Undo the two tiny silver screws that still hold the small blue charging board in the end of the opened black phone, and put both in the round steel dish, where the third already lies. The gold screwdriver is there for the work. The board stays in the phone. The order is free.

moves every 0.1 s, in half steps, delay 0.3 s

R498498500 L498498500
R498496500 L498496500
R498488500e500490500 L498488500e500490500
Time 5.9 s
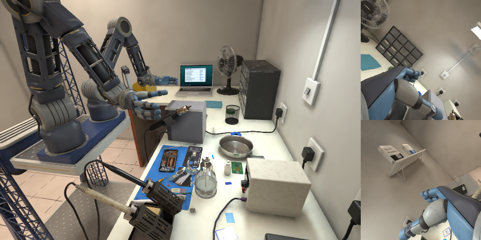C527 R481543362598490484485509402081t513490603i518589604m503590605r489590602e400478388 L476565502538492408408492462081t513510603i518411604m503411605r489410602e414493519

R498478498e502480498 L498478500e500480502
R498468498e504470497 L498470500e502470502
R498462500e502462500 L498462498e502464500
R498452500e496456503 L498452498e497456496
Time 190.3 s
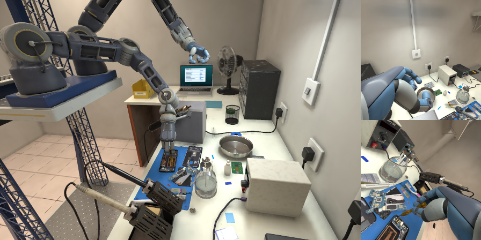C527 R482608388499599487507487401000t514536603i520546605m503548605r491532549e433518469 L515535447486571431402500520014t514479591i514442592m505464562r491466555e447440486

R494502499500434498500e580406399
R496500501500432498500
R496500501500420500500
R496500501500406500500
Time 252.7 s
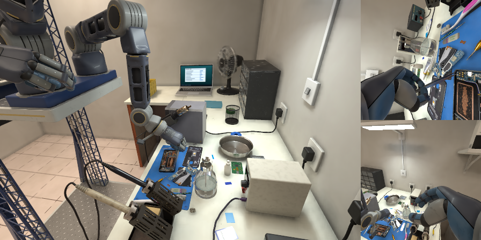C527 R440521331527569567595491471024t513521605i520558605m505558605r491534555e423441363 L490613398529591531417507556000t515469591i516456592m506464560r491466553e455491412

Lt500497499i500502499
Lm500500499r500500499
L500498500
hold
L500498500i500503498
hold
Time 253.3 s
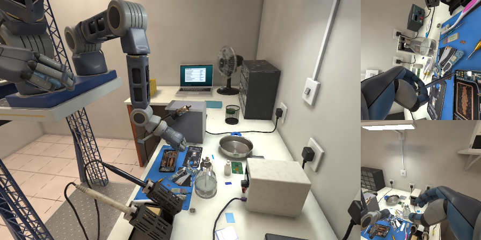C527 R440521331527569567595491471024t513521605i520558605m505558605r491534555e423441363 L490613398529591531417507556000t515468591i516456592m506464559r491466553e455491412

hold
hold
hold
L500498500m500500499r500500499
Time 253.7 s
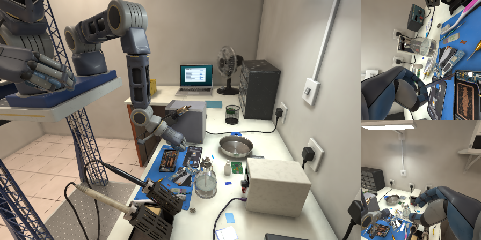C527 R440521331527569567595491471024t513521605i520558605m505558605r491534555e423441363 L490613398529591531417507556000t515468591i516456592m506464559r491466552e455491412

Li501503499
hold
L498496500
L498494500
hold
L500494502
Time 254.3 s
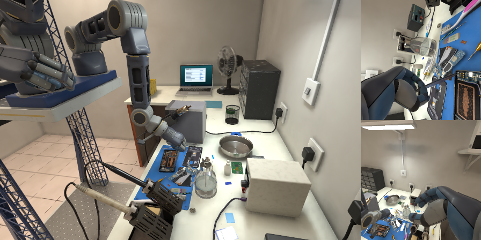C527 R440521331527569567595491471024t513521605i520558605m505558605r491534555e423441363 L490613398529591531417507556000t515468591i516456592m506464558r491466551e455491412

L500490502
L498488502
L498486500
L498484500
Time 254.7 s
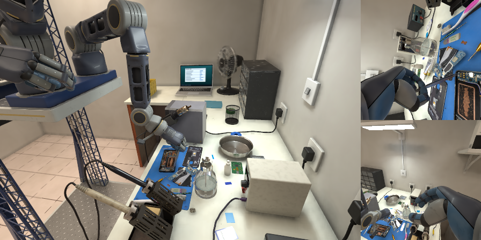C527 R440521331527569567595491471024t513521605i520558605m505558605r491534555e423441363 L490613398529591531417507556000t515468591i517456592m506464558r491466551e455491412

L498482500e506486511
Le505490509
L498494502
hold
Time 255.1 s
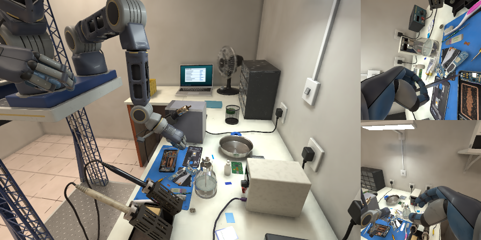C527 R440521331527569567595491471024t513521605i520558605m505558605r491534555e423441363 L490609398529591531417507556000t515468591i517457592m506464558r491466551e455487413

hold
L498500500
Lt501498499
L498502502i500502498
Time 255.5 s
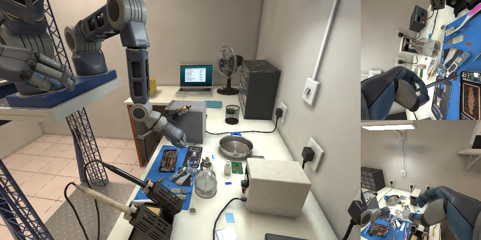C527 R440521331527569567595491471024t513521605i520558605m505558605r491534555e423441363 L490608398529591531417507556000t515468591i517457592m506464558r491466551e455487413

L498502502t501499499
L498502502i500502499m500500501r500500501
Li500501499
hold
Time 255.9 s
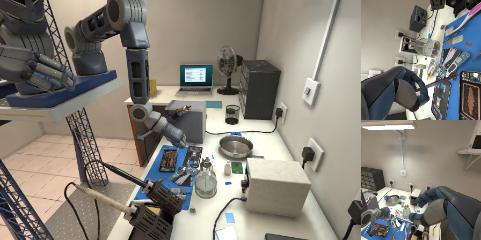C527 R440521331527569567595491471024t513521605i520558605m505558605r491534555e423441363 L490609398529591531417507556000t515468591i516457592m506464558r491466551e455488413

Lr500500501
Lm500500501
Lt500499500
hold
